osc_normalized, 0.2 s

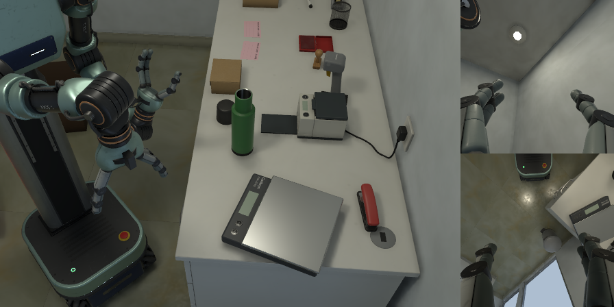R 646 12 463, 0 0 -100, 0 100 0, 126, tips 0 -75 146, 12 74 147, -12 74 147. L 261 347 368, 3 48 88, 98 14 -12, 108, tips 0 63 146, 12 -62 147, -12 -62 147. Camera 1194 -190 1195, -50 43 -75, 65 76 0

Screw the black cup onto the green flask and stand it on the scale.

[0.000, 0.000, 0.000, 0.000, 0.000, 0.000, -1.00, 0.000, 0.000, 0.000, 0.000, 0.000, 0.000, 0.000, 0.000, 0.000, -0.022, 0.211, -0.283, -0.458, 0.008, -0.047, -0.72, 0.000, 0.000, 0.000, 0.000, 0.000, 0.000, 0.000, 0.000, 0.000]
